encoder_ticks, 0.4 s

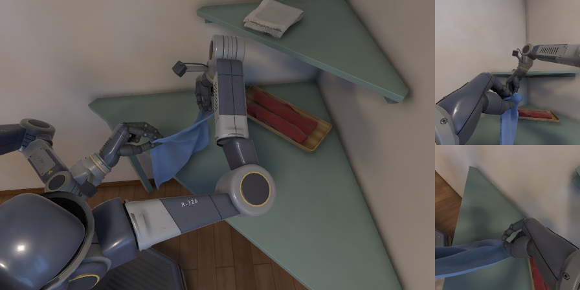R joints 34 77 -62 70 81 -88 -13, 566 -159 206, -24 -5 -97, 67 72 -21, 0, tips 15 49 122, 25 62 125, 4 40 121, -10 43 56, -22 42 51. L joints 13 41 -106 116 -56 -86 115, 390 -115 242, 68 -61 -40, -65 -25 -72, 0, tips 15 -38 126, 24 -50 126, 6 -51 126, -10 -43 56, -22 -42 51. Torso joints 552. Base. Camera 99 -464 776, 51 30 -81, 45 -89 -5
2434,2925,1343,2842,2967,1043,1901,0,15,49,122,25,62,125,4,40,121,-10,43,56,-22,42,51,2190,2520,840,3371,1413,1072,3361,0,15,-38,126,24,-50,126,6,-51,126,-10,-43,56,-22,-42,51,552,0,0,2048

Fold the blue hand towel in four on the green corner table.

2434,2925,1343,2842,2967,1043,1901,1,17,64,115,23,51,122,4,38,120,-11,43,55,-22,42,51,2190,2520,840,3371,1413,1072,3361,1,17,-63,116,21,-39,121,5,-40,120,-11,-42,56,-21,-41,51,552,0,0,2048
